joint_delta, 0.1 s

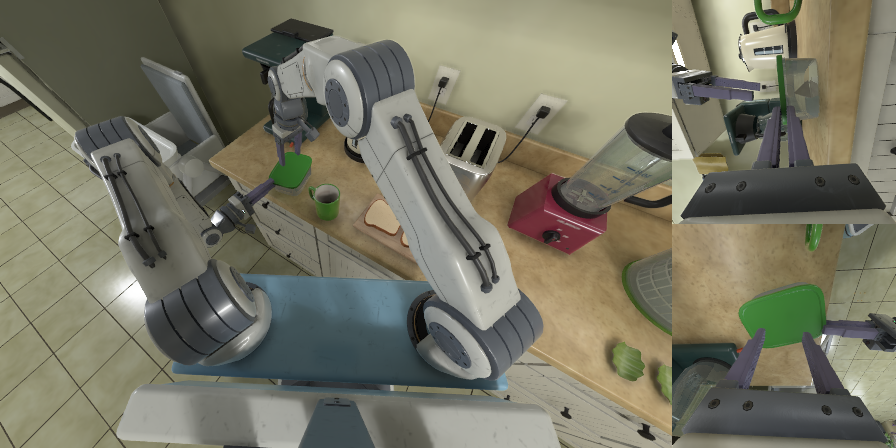R joints -35 53 65 4 50 -19, 771 172 121, 13 16 -98, -78 63 0, 54. L joints 40 75 114 -78 -92 81, 713 239 55, 79 -61 1, 0 -1 -100, 8. Torso joints 805. Camera 228 3 621, 51 2 -86, 4 -100 0

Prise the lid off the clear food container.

R500499497500503500500 L506499499491479512492
